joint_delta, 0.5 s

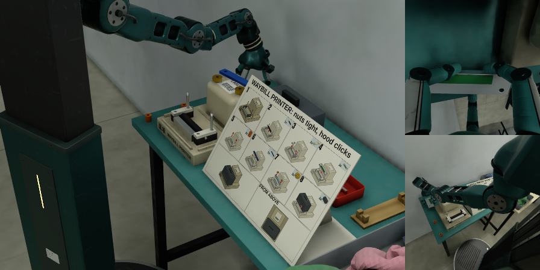R joints 4 54 35 -27 -76 -127, 632 -71 33, -19 9 -98, -55 82 18, 53, tips 0 -31 150, 26 15 150, -38 22 153. Torso joints 628. Base. Camera -841 -956 994, 68 49 -55, 59 -81 0

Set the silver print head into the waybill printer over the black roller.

R497478558445458592485t500502499i495497498m518490495
